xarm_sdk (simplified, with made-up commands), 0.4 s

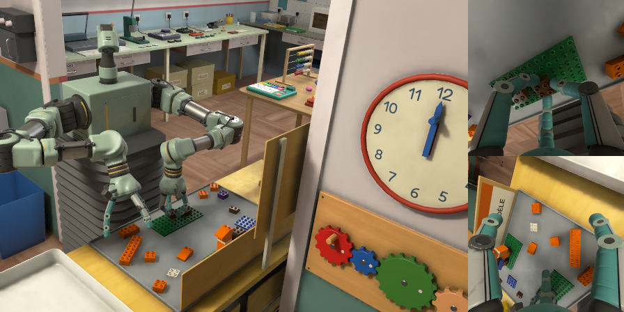R 497 -263 962, 48 -4 -88, -88 7 -48, 142, tips 0 -82 147, 71 41 147, -71 41 147. L 400 -24 852, 0 -2 -100, 1 -100 2, 25, tips 0 16 144, 20 -9 146, -22 -9 145. Base. Camera 1359 -931 1723, -55 71 -44, 76 64 8
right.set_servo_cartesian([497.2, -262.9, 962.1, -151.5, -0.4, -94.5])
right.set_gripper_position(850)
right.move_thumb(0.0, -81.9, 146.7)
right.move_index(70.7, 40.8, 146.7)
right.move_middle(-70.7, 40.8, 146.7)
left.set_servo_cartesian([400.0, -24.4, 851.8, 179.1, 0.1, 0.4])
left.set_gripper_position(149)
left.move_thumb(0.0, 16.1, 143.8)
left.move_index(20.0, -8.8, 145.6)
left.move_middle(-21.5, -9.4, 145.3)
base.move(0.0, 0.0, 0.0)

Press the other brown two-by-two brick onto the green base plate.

right.set_servo_cartesian([497.1, -262.8, 962.2, -151.5, -0.4, -94.5])
right.move_thumb(0.0, -81.8, 146.7)
left.set_servo_cartesian([399.4, -23.9, 847.5, 179.3, 0.0, 0.4])
left.set_gripper_position(61)
left.move_thumb(0.0, 5.3, 138.6)
left.move_index(-6.0, -0.6, 132.6)
left.move_middle(3.5, -1.3, 133.2)
